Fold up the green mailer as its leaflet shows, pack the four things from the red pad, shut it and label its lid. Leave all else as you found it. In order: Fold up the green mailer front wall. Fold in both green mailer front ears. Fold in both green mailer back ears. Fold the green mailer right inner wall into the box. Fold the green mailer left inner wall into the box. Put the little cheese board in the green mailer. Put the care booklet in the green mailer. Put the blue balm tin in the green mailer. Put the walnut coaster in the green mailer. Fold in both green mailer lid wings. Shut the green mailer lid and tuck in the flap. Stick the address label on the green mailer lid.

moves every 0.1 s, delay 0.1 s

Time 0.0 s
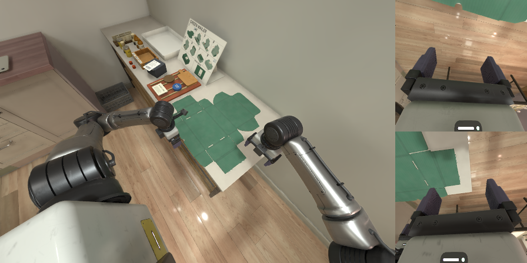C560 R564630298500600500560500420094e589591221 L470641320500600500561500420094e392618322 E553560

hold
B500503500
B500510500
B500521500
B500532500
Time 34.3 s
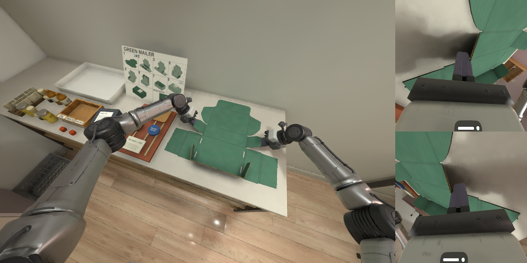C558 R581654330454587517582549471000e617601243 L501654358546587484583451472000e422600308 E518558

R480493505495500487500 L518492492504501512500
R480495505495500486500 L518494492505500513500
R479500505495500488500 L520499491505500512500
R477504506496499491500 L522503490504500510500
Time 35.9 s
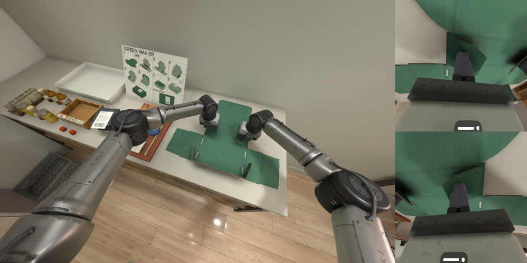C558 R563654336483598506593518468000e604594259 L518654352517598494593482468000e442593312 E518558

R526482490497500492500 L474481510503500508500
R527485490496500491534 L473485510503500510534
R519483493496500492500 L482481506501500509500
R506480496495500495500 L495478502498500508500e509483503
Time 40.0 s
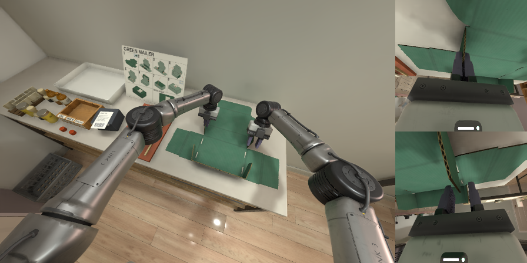C558 R568646321482585450594500467030e594591265 L514650354492597477594500467002e460589310 E518558

R497500502 L496496495513500496500
R496501503 L492495492518499494500
R496501502500499500500 L492495491520499493500
R497500502 L493496490521500492500e456491503
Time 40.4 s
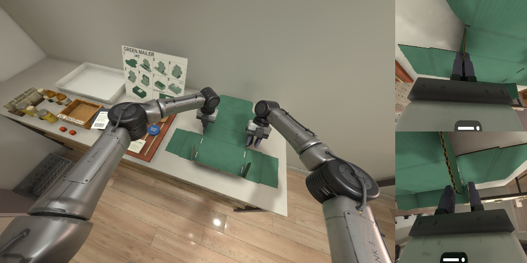C558 R567646322483585450595500468030e593591266 L511648350500600503595501469002e441587313 E518558

R498500502 L493497489522500492500
R498500502500499500500 L492498489522500492500
R497500502 L493499489521500493500
R496500502 L494500490519500494500
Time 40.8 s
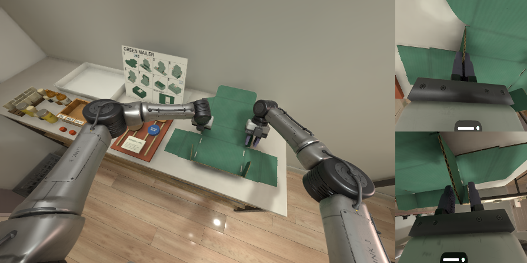C558 R566646323484585450595500469030e591591267 L508647346510595531595500470002e426585313 E518558

R497500502500499500470 L495500492516500495500
L497500495510500497500
hold
hold
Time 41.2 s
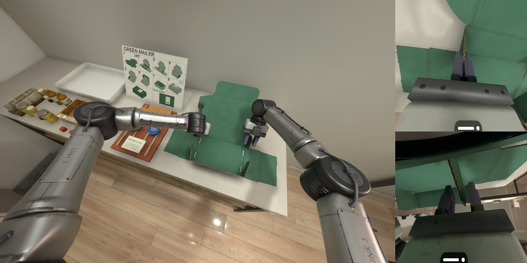C558 R565646323484585450595500470027e589591268 L507647344514589544595500470002e422587312 E518558

hold
hold
hold
hold
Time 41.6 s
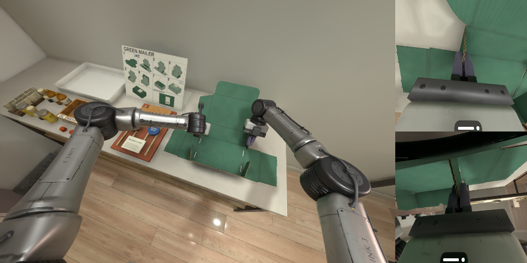C558 R565646323484585450595500470002e589591268 L507647344514589544595500470002e422587312 E518558

hold
hold
L500500501501500500524
hold
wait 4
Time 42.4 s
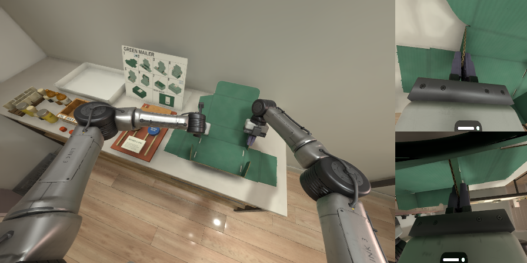C558 R565646323484584449595500470002e589591268 L507647344514588545595500470015e422587312 E518558

hold
hold
R499501499504500498500 L497500493497500501530
R498502496509500497500 L492501483491500503500e495495500
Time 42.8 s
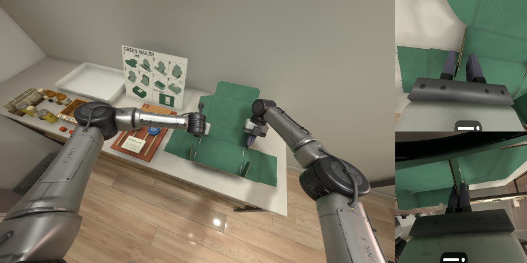C558 R565646323484585450595500470002e590591268 L506647343513589543595500470035e422587312 E518558

R499503493514500495500 L488501472485500505500e493494500
R498504491517500494500 L485501465481500506500e494494500
R497505490518500494500 L485503460481500506500
R496505490519500494500 L484507457482500506500
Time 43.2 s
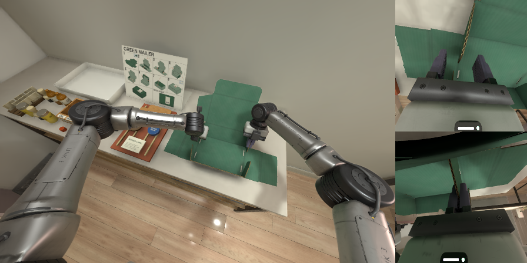C558 R564647319491595471595500470002e603590260 L501647329506598520595500470056e418584311 E518558

R497506490519500494500 L486512459484500505500
R497507490519500494500e521497483 L489516464487500504500
R497508491518500494500 L494517477491500503500
R498508492518500494500 L501517497
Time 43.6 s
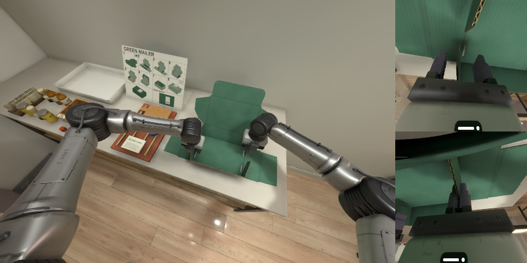C558 R562650315500600499595500470002e612589253 L496653314501600501595500470056e416589310 E518558

R498508494517500494500 L506515511499500501474
R498508495515500495500 L508511517
R499506496511500496500 L507508518
L507507517
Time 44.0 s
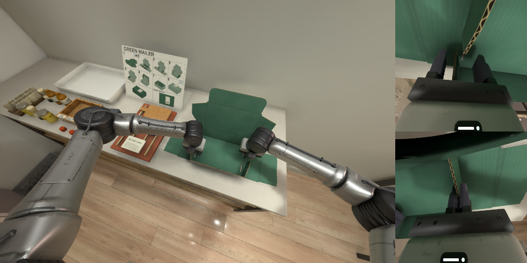C558 R562653313506598519595500469002e617591248 L499658319500600500595500470050e421591310 E518558

L506507514
L505505512e507500501
L503503508500500500470e505499501
Le503498501
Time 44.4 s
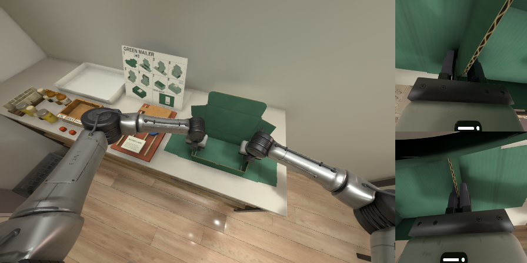C558 R562653313507598521595500469002e617591248 L501660325500600500595500470026e424592311 E518558

hold
hold
hold
hold
